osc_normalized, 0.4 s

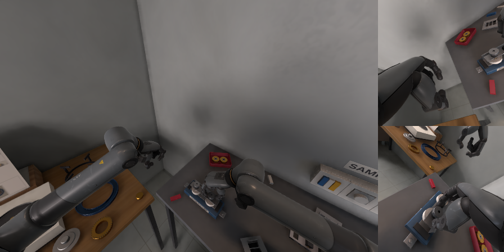R 448 -29 85, 2 1 -100, 32 95 1, 18, tips 17 22 124, 26 70 125, 6 44 75, -13 41 67. L 499 235 173, 0 -1 -100, -93 36 0, 13, tips 17 -25 108, 26 -66 108, 6 -44 75, -13 -40 67. Base. Camera 138 15 621, 83 15 -54, 18 -98 0

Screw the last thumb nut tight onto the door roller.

[0.000, 0.000, 0.000, 0.000, 0.000, 0.000, 1.00, -0.002, 0.070, -0.011, -0.010, -0.068, -0.011, 0.000, 0.000, 0.000, 0.000, 0.000, 0.000, 0.000, 0.000, 0.000, 0.000, 0.000, 0.000, 0.73, 0.000, 0.000, 0.000, 0.000, 0.000, 0.000, 0.000, 0.000, 0.000, 0.000, 0.000, 0.000, 0.000, 0.000, 0.000]
